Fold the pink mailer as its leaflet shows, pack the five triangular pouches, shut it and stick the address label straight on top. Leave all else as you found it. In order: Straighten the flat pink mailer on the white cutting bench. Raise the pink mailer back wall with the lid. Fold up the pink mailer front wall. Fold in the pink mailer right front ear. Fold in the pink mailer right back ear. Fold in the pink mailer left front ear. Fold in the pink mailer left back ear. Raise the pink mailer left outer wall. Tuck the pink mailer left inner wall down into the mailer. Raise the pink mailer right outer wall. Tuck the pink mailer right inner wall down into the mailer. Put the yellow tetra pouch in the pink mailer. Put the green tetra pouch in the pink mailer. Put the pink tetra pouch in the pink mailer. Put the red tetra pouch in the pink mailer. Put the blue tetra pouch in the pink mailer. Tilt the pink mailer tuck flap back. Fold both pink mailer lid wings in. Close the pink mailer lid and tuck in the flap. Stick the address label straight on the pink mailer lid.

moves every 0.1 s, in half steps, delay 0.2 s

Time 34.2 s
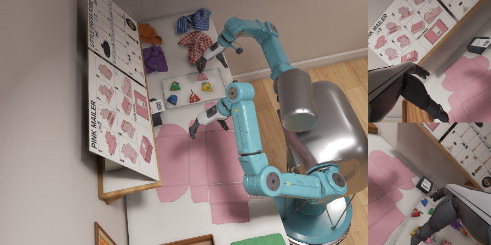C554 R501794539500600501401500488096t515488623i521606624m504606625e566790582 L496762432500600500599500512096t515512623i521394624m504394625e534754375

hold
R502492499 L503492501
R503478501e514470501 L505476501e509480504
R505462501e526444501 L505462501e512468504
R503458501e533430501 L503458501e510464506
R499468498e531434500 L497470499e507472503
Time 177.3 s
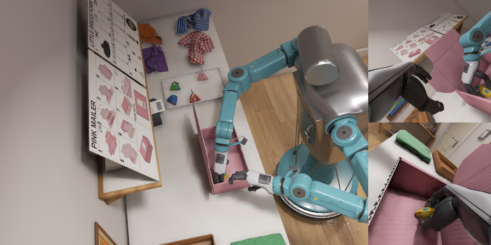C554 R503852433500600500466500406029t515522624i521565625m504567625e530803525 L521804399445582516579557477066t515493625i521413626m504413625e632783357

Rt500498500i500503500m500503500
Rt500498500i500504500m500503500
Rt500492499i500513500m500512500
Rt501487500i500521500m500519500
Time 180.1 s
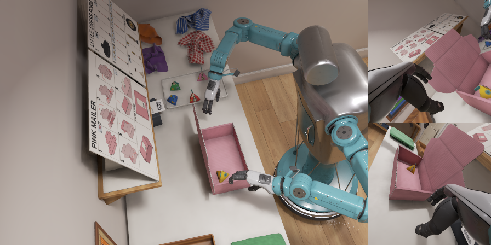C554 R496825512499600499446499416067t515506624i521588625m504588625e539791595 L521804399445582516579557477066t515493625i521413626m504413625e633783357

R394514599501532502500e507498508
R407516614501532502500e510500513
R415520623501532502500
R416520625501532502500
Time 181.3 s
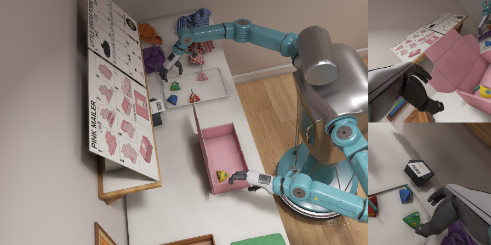C554 R450833569500600500411500454067t515506624i521588625m504588625e540793596 L521804399445582516579557477066t515493625i521413626m504413625e632783357

R498564492500496500500t500506500i500494500m500495500e503520498
R499574494i500494500m500495500
R499566498t500505500i500495500m500495500
R501552497t500504500i500495500m500495500
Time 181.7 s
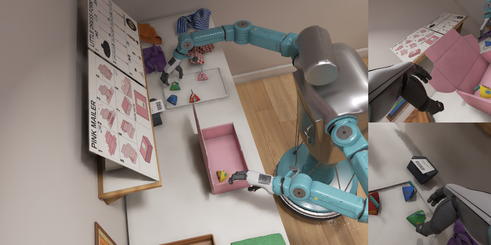C554 R450842568500600500412500453059t515510624i521583625m504584625e540795595 L521804399445582516579557477066t515493625i521413626m504413625e632783357

R499538498t500504500i500495500m500495500
R500520500t500504500i500495500m500495500
Rt500504500i500495500m500495500
Rt500504500i500495500m500495500
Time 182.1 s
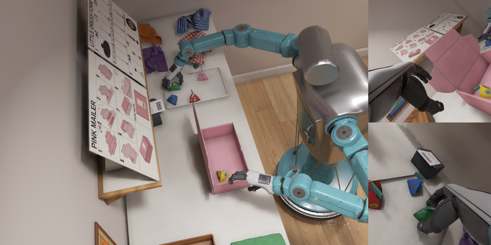C554 R450852568500600500412500453048t515515624i521577625m504578625e540800594 L521804399445582516579557477066t515493625i521413626m504413625e632783357

Rt500504500i500496500m500495500
Rt500504500i500496500m500495500
Rt500499500i500495500m500500499
Rt500501500i499500500m500499500
Rt500505499i500499499m500498499
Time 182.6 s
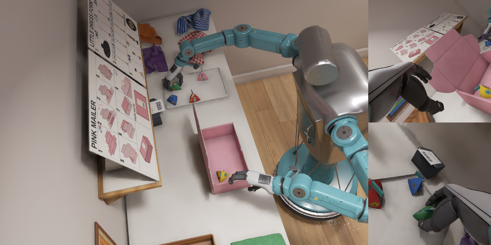C554 R450852568500600500412500453039t515518625i521572625m504573626e540800595 L521804399445582516579557477066t515493625i521413626m504413625e632783357

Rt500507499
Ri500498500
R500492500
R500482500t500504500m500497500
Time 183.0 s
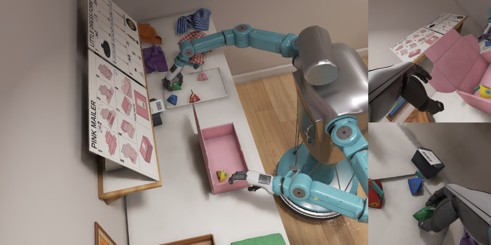C554 R450852568500600500412500453038t515519624i521571625m504572625e540800595 L521804399445582516579557477066t515493625i521413626m504413625e632783357

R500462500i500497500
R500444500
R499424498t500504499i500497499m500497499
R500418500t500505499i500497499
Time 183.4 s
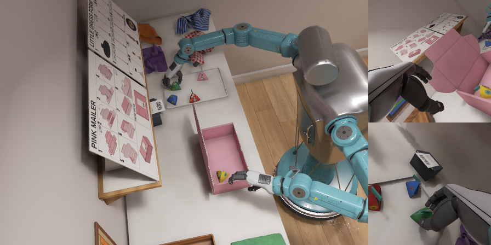C554 R450847568500600500412500453032t515522624i521569625m504570625e540799595 L521804399445582516579557477066t515493625i521413626m504413625e632783357

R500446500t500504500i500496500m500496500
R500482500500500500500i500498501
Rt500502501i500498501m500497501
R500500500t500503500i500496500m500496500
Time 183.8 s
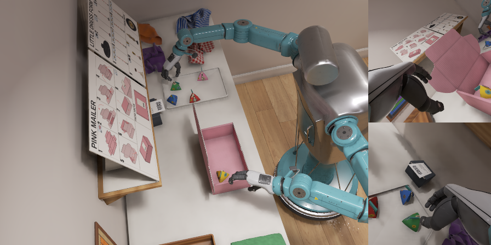C554 R450834568500600500412500453024t515527624i521565625m504567625e539793595 L521804399445582516579557477066t515493625i521413626m504413625e632783357

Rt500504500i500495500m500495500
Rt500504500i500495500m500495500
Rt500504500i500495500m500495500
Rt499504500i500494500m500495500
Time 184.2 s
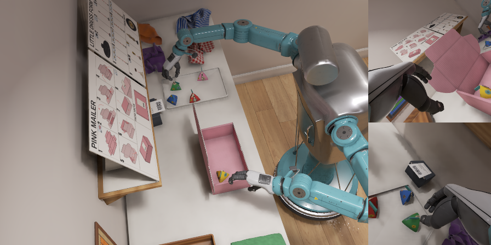C554 R450833568500600500412500453016t516530624i521561626m504562625e539793595 L521804399445582516579557477066t515493625i521413626m504413625e632783357

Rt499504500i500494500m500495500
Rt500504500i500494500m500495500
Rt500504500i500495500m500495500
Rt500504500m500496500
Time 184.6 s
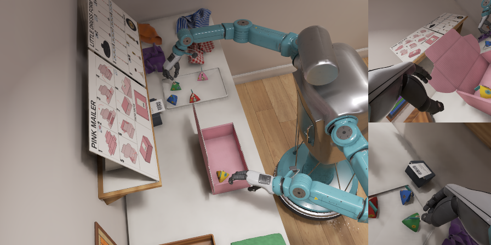C554 R450834568500600500412500453005t515535624i521554626m504555625e539793595 L521804399445582516579557477066t515493625i521413626m504413625e632783357

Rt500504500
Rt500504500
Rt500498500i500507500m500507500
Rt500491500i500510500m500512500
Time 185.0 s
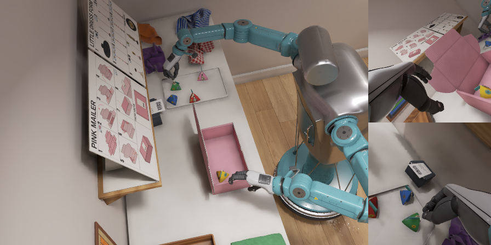C554 R450834568500600500412500453000t515539624i521551626m504551625e539793595 L521804399445582516579557477066t515493625i521413626m504413625e632783357

Rt500485500i500517501m500517500
Rt500482500i500519500m500516500
Rt500482500i500519499m500518500
Rt500482500i500518499m500518500
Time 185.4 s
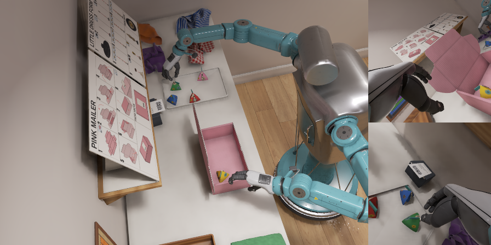C554 R450834568500600500412500453021t515529625i521564626m504565625e539793595 L521804399445582516579557477066t515493625i521413626m504413625e632783357

Rt500486500i500514500m500514500
Rm500508500
hold
hold
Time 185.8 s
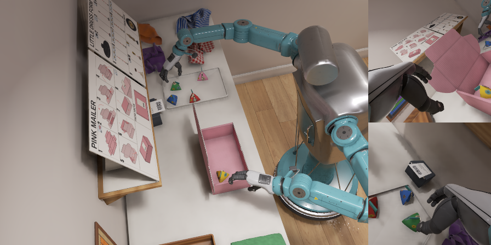C554 R450834568500600500412500453062t515509625i521585626m504585625e539793595 L521804399445582516579557477066t515493625i521413626m504413625e632783357

hold
hold
R503534501500496500500t500504500i500497500m500495500
R505564501500494500500t500505500
R503574501500496500500i500497500m500495500
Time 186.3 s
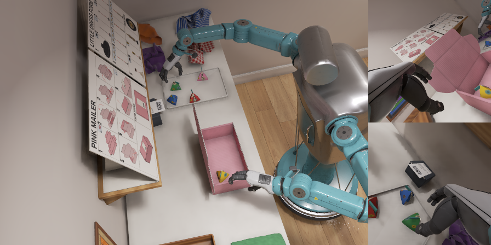C554 R450834568500600500412500453065t515507625i521587626m504587625e539793595 L521804399445582516579557477066t515493625i521413626m504413625e632783357

R500566500t500504500i500496500m500495500
R500552500t500504500m500495500
R500538500t500504500i500496500m500495500
R500520500t500504500i500495500m500495500
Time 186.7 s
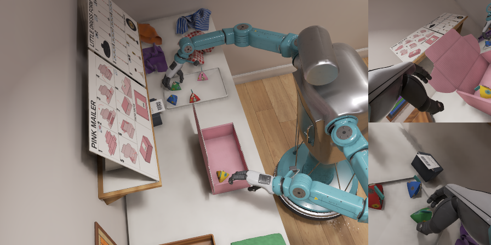C554 R450849568500600500413500450054t515512625i521582626m504580625e540800595 L521804399445582516579557477066t515493625i521413626m504413625e632783357

Rt500504500i500495500m500495500
Rt500504500i500494500m500495500
Rt500504500i500494500m500495500
Rt500504500i500493500m500495500
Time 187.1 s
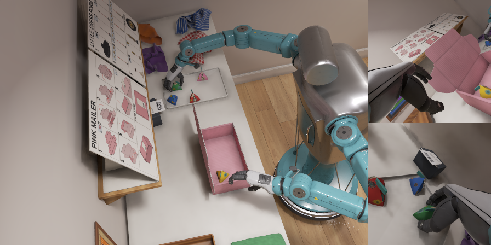C554 R450853568500600500413500450044t515517625i521577626m504574625e540802595 L521804399445582516579557477066t515493625i521413626m504413625e632783357

Rt500499500i500496500m500499500
Rt500505499i500497499m500499499
Rt500509499i500497499m500498499
Rt500508499m500499499
R500498500t500506499m500497499
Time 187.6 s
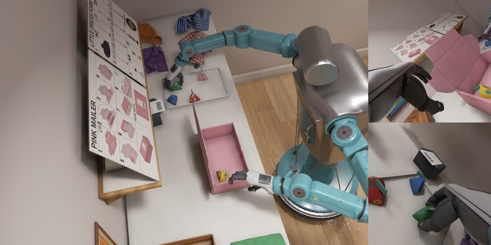C554 R450852568500600500413500450039t515518625i521571626m504571625e540802595 L521804399445582516579557477066t515493625i521413626m504413625e632783357

R500492500
R500482500
R500462500
R502444499
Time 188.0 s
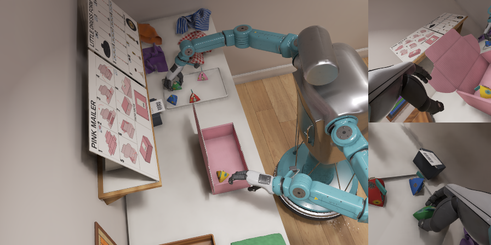C554 R450851568500600500413500450037t515519624i522571626m504571625e540802595 L521804399445582516579557477066t515493625i521413626m504413625e632783357

R501424497
R500420500e496460500
R500446500
R500480500i499496499
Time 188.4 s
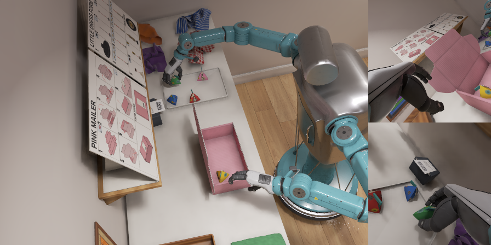C554 R450838568500600500413500450037t515519624i522571626m504571625e540797596 L521804399445582516579557477066t515493625i521413626m504413625e632783357

hold
hold
hold
R531492451500488500500
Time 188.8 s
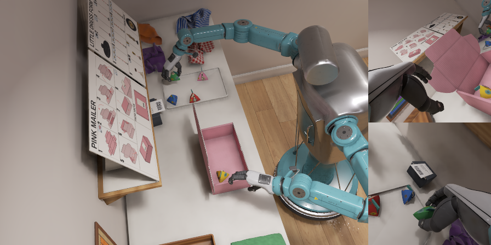C554 R450834568500600500413500450036t515519624i521571625m504571625e540793595 L521804399445582516579557477066t515493625i521413626m504413625e632783357

R563486399500476500500
R578484377500472500500
R578484377499472498500t500506500
R576484378499472498500t500506499e493492492
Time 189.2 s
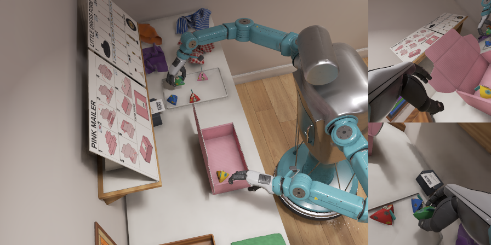C554 R459832554500600500419500441036t515519624i521570625m504570625e541794598 L521804399445582516579557477066t515493625i521413626m504413625e632783357

R578484377499472498500t500507499i500496500m501497500e486490485
R587484385499472498500e489496486
R599488397499472498500m501496499e490498487
R609488409499472498500e493496492
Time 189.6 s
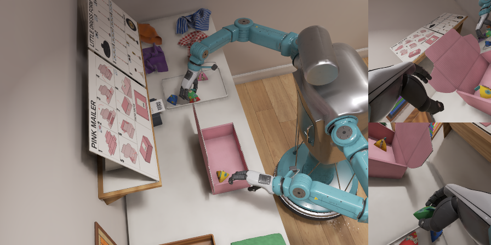C554 R475828528500600500433500426035t515520624i521570626m504570625e541793597 L521804399445582516579557477066t515493625i521413626m504413625e632783357

R612488414499472498500
R592490405499474498500
R565494391499478498500
R529498373500484500500
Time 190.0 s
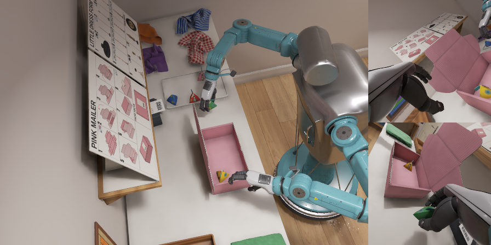C554 R497826508500600500449500414035t515520624i521570626m504570625e539792594 L521804399445582516579557477066t515493625i521413626m504413625e632784357

R504500362500488500500e450492381
R495500356500490500500e460490370
R493498355498490501500e472490368
R492500354498490501500e484494360
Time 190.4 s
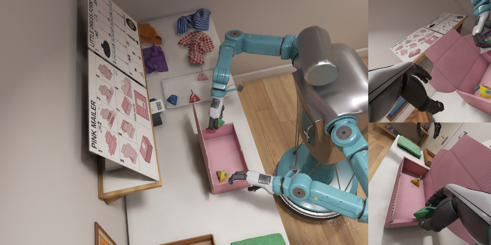C554 R502825481500600501459501409034t515520624i521570626m504570625e529792575 L521804399445582516579557477066t515493625i521413626m504413625e632784357

R491508363498490501500e497498367
R494546415498494501500e504520421
R496586470e506544478
R495602499e505556504
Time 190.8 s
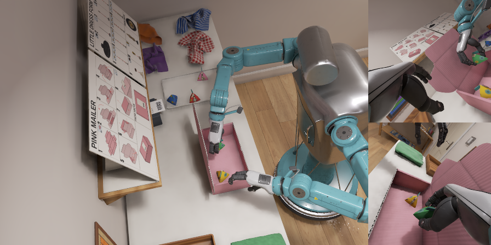C554 R500827452501600501466501406034t515521624i521570626m505570625e525790546 L521804398445582516579557477066t515493625i521413626m504413625e632783357

R497594502t501507499i500496499m500496499e504550507
R500572500
R500550500
R499528503
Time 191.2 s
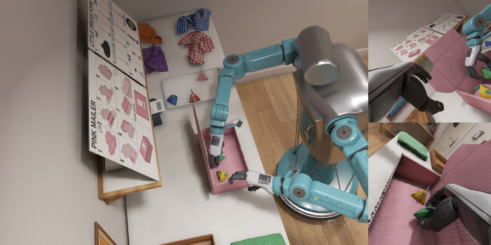C554 R500847451500600500466500406033t515521624i521569626m504569625e526800543 L521804399445582516579557477066t515493625i521413626m504413625e632783357

R500516500
hold
R500502500
hold
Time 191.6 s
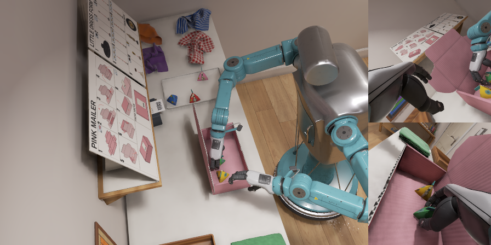C554 R500852451500600500466500406033t516521624i521569625m504569625e526804543 L521804399445582516579557477066t515493625i521413626m504413625e632783357

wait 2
Rt500503500i500498500m500499500
Rt500499500i500501500m500500501
Rm500501500
Rt500498500i500502500m500502500
Rt500498500i500502500m500503499
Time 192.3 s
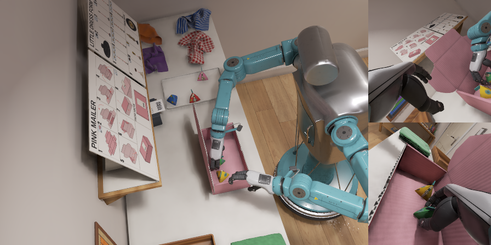C554 R500852451500600500466500406034t516521624i522569626m504569626e526804543 L521804399445582516579557477066t515493625i521413626m504413625e632783357

Rt500497500i500503500m500503500
Rt500492500i500510500m500510500
Rt500487500i500515500m500514500
Rt500490500i500513500m500513500
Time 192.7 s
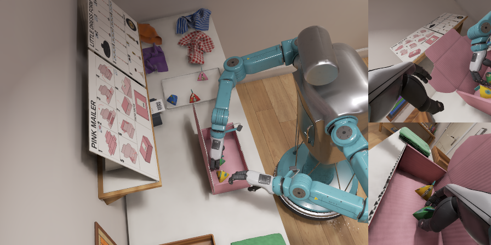C554 R500852451500600500466500406039t515518624i522572626m504572625e526804543 L521804399445582516579557477066t515493625i521413626m504413625e632783357

hold
hold
hold
R500498500
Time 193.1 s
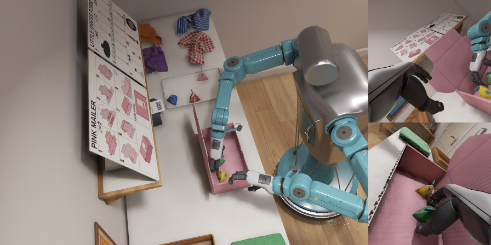C554 R500852451500600500466500406065t515507624i522586626m504586625e526804543 L521804399445582516579557477066t515493625i521413626m504413625e632783357

R500494500
R500474500
R500444500
R500414500
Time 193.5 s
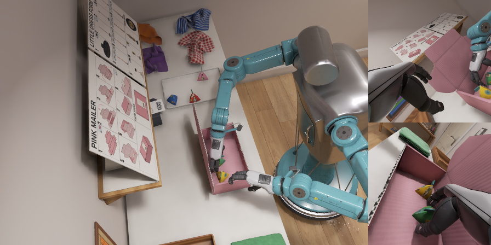C554 R500852451500600500466500406066t515506624i522587626m504587625e526804543 L521804399445582516579557477066t515493625i521413626m504413625e632783357

R500396500
R503410533500502500500e493448532
R507448594500506500500
R508478642502510499500
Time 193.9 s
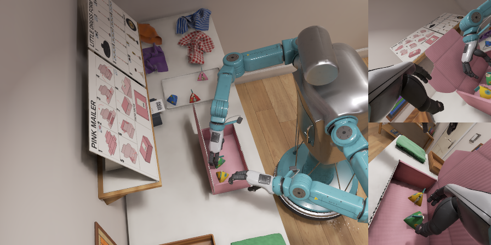C554 R500835451500600500466500406066t515506624i522587626m504587625e525796543 L521804399445582516579557477066t515493625i521413626m504413625e632783357

R509488655501510497500
R511490654501510497500e536500646
R511490654502510499500e550496642
R495492647502512499500e557496622
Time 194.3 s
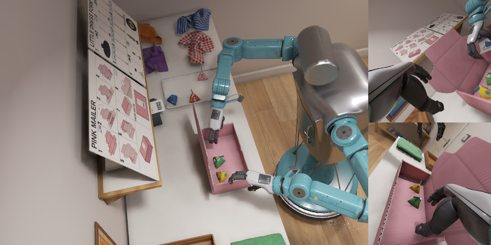C554 R502827476500600500460499408066t515506624i522587626m504587625e526793567 L521804399445582516579557477066t515493625i521413626m504413625e632783357

R462500632501516497500e554500594
R426504614501522497500
R395510598502526499500
R394512596502526499500
